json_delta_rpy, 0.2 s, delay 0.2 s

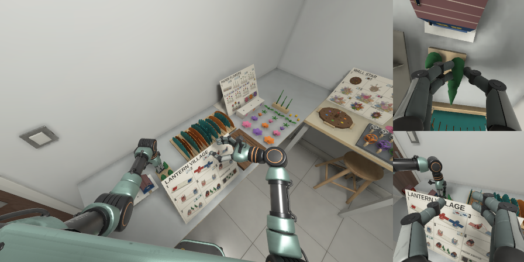R 508 -29 341, 35 85 -39, 92 -38 0, 50, tips 0 -34 146, 12 33 146, -12 33 147. L 505 291 65, 0 0 -100, 57 82 0, 15, tips 0 17 145, 12 -16 146, -12 -15 146. Base. Camera 130 10 895, 64 8 -77, 13 -99 0

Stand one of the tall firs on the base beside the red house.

{"right": {"grip": 0.39}, "left": {"position": {"x": -1.0, "y": 22.0, "z": 22.5}, "rotation": {"roll": 0.1, "pitch": -5.3, "yaw": 1.0}, "grip": 0.00, "thumb": {"thumb_x": 0.0, "thumb_y": -1.3, "thumb_z": -0.1}}}
